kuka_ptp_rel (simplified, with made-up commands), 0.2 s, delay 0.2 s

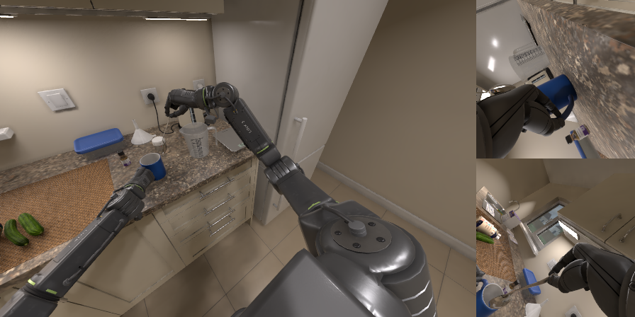R joints 54 32 -15 91 -103 60 147, 648 -178 290, 56 39 -73, 40 64 66, 0, tips 12 35 104, 15 45 106, 5 38 53, -8 36 47, -19 35 43. L joints 56 16 -70 78 -6 -37 -12, 698 -8 59, 90 27 -33, -29 96 0, 0, tips 13 -33 104, 14 -49 105, 6 -38 53, -9 -36 47, -18 -35 42. Torso joints 748. Camera 122 -53 518, 60 -47 -65, -61 -79 0

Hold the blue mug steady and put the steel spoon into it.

R: PTP_REL {A1 0.19, A2 -0.44, A3 -0.26, A4 -0.63, A5 -0.48, A6 -0.20, A7 0.39}
L: GRIP(0.5)
